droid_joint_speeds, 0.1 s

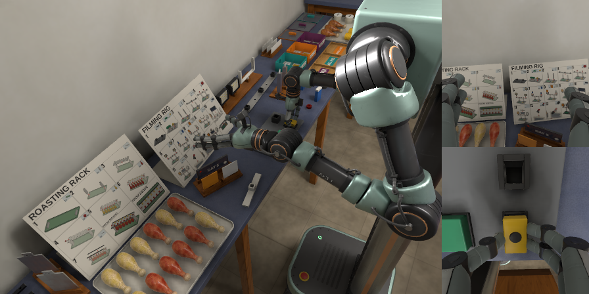R joints -3 5 87 5 -84 91, 398 -271 44, 1 -1 -100, -2 -100 1, 24, tips 0 -21 145, 12 21 146, -12 20 146. L joints -36 10 139 0 -23 92, 453 238 383, 98 -7 -18, -10 -99 -11, 126, tips 0 75 145, 12 -74 147, -12 -74 147. Torso joints 930. Base. Camera 16 807 1000, 43 -58 -69, -85 -51 -11

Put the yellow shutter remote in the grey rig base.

[0.01, -0.01, -0.09, -0.01, 0.08, -0.01, 0.93, 0.000, 0.000, 0.000, 0.000, 0.000, 0.000, 0.000, 0.000, 0.000, 0.00, 0.01, 0.00, -0.01, 0.00, 0.02, 0.00, 0.000, 0.000, 0.000, 0.000, 0.000, 0.000, 0.000, 0.000, 0.000, 0.000, 0.000, 0.000, 0.00]
